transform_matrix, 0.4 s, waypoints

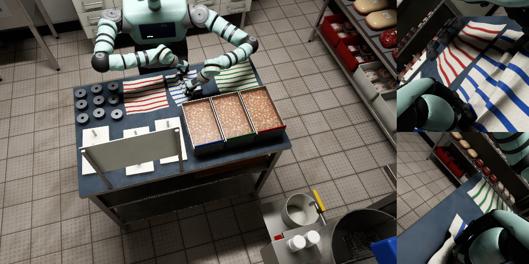R 333 113 876, 0 -1 -100, -14 99 -1, 0, tips 15 41 101, 17 52 104, 4 41 105. L 477 148 882, 0 1 -100, -14 99 1, 0, tips 12 -56 95, 17 -39 100, 1 -54 104. Base. Camera 1399 67 2075, -50 6 -87, 12 99 0
right matrix: -0.991 -0.137 -0.001 0.333 -0.137 0.991 -0.008 0.113 0.002 -0.008 -1.000 0.876; gripper: 0.000; thumb: 0.015 0.041 0.101; index: 0.017 0.052 0.104; middle: 0.004 0.041 0.105
left matrix: -0.991 -0.135 0.001 0.477 -0.135 0.991 0.006 0.148 -0.002 0.006 -1.000 0.882; gripper: 0.000; thumb: 0.012 -0.056 0.095; index: 0.017 -0.039 0.100; middle: 0.001 -0.054 0.104
base: 0.000 0.000 0.000

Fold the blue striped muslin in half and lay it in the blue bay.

right matrix: -0.991 -0.137 -0.001 0.334 -0.137 0.991 -0.008 0.113 0.002 -0.008 -1.000 0.880; thumb: 0.015 0.050 0.097; index: 0.017 0.045 0.102; middle: 0.004 0.036 0.102
left thumb: 0.018 -0.073 0.081; index: 0.016 -0.027 0.092; middle: 0.004 -0.043 0.099
